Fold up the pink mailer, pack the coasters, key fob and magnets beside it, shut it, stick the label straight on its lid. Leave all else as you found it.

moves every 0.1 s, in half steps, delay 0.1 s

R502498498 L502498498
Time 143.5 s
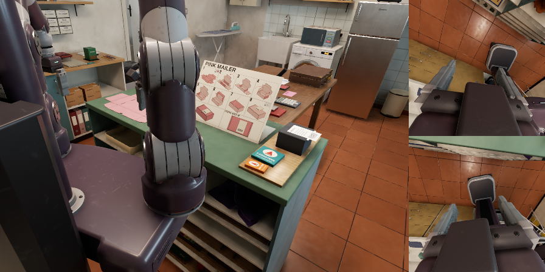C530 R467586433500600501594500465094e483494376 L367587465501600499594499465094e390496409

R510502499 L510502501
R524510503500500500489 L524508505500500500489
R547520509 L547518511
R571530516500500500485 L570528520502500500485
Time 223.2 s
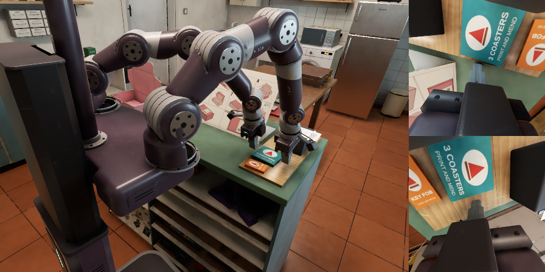C530 R585633435519596522563471572000e543517404 L557634457518596523437529428000e493533441

R489504505 L503504494
R489498507500500500500 L505498493
R489498509 L507498491
R489498507 L505498493
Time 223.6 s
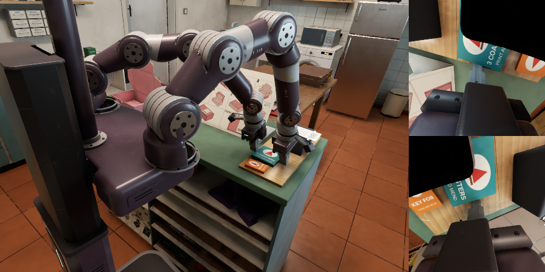C530 R583634437519596522563471572000e543519405 L558635456519596523437529428000e493535440

R489498505 L505498494
L505498493
hold
hold
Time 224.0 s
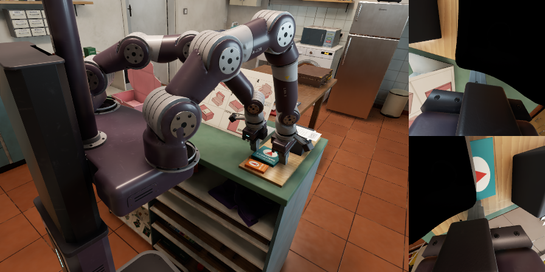C530 R583634437520596522563470572000e542518406 L558635455518596523437529428000e494536440

R489492505 L505492493
R489480505 L505480493
R489456505 L507454493
R487434505 L507428495
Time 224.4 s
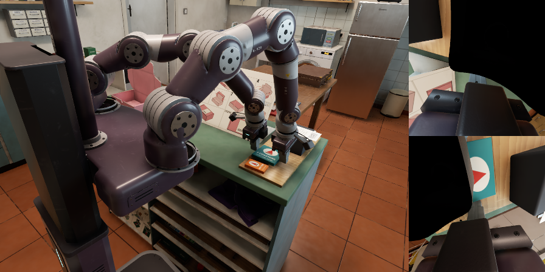C530 R583631437520596521563470572000e542517406 L558633455517596523437529428000e494535439

R487412507 L505406494
R483402508 L498398496
R464412514499500506500 L480410500494502497500
R441432522497500508500 L457428509494502499500
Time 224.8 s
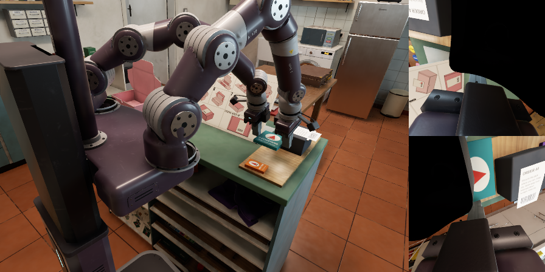C530 R582613437521595522563470572000e535505402 L557615456518596523437529428000e489524439

R410460530495500509500 L427456522492502503500
R385482537493500509500 L404478529489502505500
R372494542491500511500 L390488532489502505500
R368496543493500511500 L386492533489502505500
